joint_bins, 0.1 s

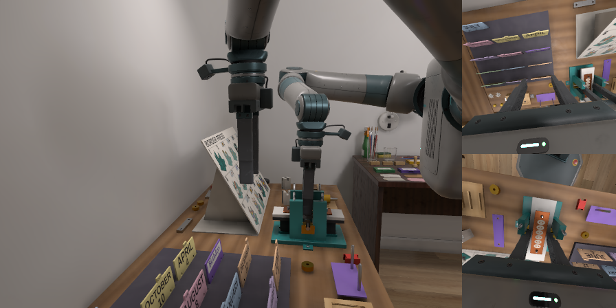R joints 100 10 -102 127 -91 75 105, 396 33 83, 3 3 -100, -19 98 2, 43. L joints 132 51 -121 126 -68 79 75, 470 270 228, 0 0 -100, 18 -98 0, 65. Torso joints 662. Camera 281 793 363, 39 -90 -17, -92 -39 -3

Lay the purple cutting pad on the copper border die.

132 128 130 128 134 128 127 85 128 128 128 128 128 128 128 130 129
